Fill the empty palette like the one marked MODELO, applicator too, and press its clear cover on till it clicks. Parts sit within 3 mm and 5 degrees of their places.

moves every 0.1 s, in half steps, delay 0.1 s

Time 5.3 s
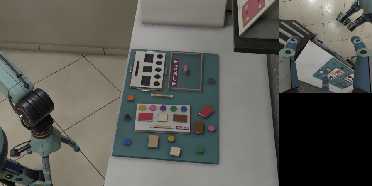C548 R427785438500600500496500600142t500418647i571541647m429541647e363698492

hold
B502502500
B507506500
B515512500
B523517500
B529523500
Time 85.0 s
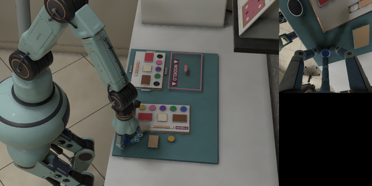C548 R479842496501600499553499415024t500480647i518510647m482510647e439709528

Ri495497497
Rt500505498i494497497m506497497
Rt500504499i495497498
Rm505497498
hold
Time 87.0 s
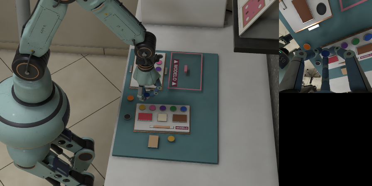C548 R501830550500600499554499416022t500481647i517509646m483509646e438706549

R539506590
R536512581
R528524563
R518532542
R510530520
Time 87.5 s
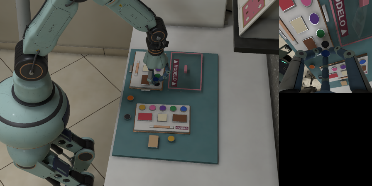C548 R508835567500600499554499416022t500481647i517509646m483509646e447711556

R503522505
R498512498
R498504498
hold
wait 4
R500502500
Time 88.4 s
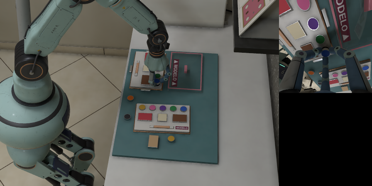C548 R508838567500600499554499416022t500481647i517509646m483509646e449713557

R500504500
R500506500
R500506500
R500506500
Rt500503499i496497499m504499499
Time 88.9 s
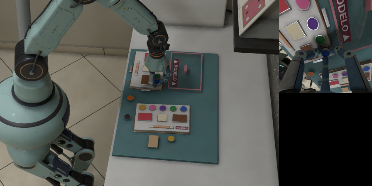C548 R508839567500600499554499416022t500481647i517509646m483509646e450713557

R500502500t500501500i499499500m501500500
Rt500499500i501501500m499500500
Rt500497500i503502500m497501500
Rt500496500
Rt500497500
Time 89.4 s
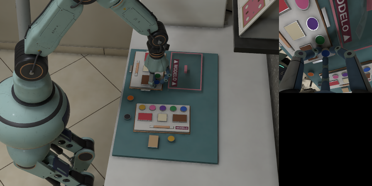C548 R508839567500600499554499416027t500479647i519511647m481511647e450713557

hold
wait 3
R500486500
R501472496i501501500
R504462472500496500500t500499500m499501500
R507462444500492500500
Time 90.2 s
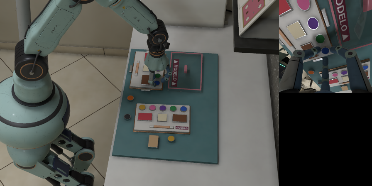C548 R508835566500600499555499416030t500477647i520512647m480511647e447711555

R510476420500488500500
R515490407500486500500
R516496401500486500500
R514498401500488500500
R514500401500488500500
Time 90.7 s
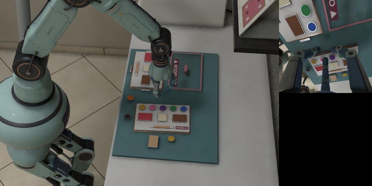C548 R512830540501600500565500424031t500476647i521512647m479512647e447711546

R514502401498486500500
R514502401498486500500
R514500403498486500500
R513500407498488500500
R514502411498488500500
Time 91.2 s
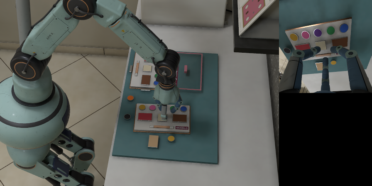C548 R516830516501600500573500432031t500476647i521512647m479512647e451715535

R511506425500490500500
R508508442500492500500
R506510462498494500500
R502510480
R502506492
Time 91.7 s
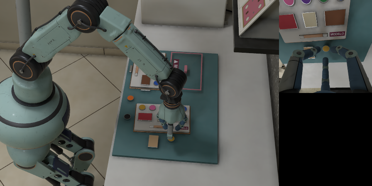C548 R519832499501600500579500438031t500476647i521512647m479512647e455720529

hold
hold
hold
hold
R500512500
R500526500
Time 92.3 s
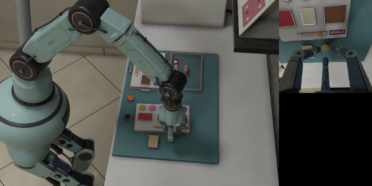C548 R520833499501600499578499438031t500476647i521512647m479512647e455721528

R500532500
R500530500
R498526500
R498518500
R500508500
